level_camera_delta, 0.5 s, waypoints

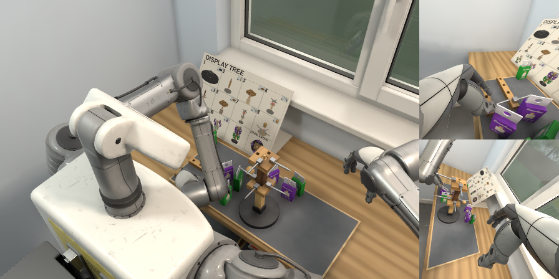R 345 839 634, 0 100 0, -18 0 98, 82, tips 11 2 134, 26 99 135, 7 100 135, -11 43 71. L -87 1116 879, 38 78 49, 78 1 -63, 9, tips 16 -33 135, 16 -68 136, 7 -47 80, -11 -43 71. Base. Camera 1192, -3 72 69, 100 5 0

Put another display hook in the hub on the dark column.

R500500500t500499500i500500500m500500500r500500500 L500531499499500499499t500500500i500500500m500500500r500500499 B500500500
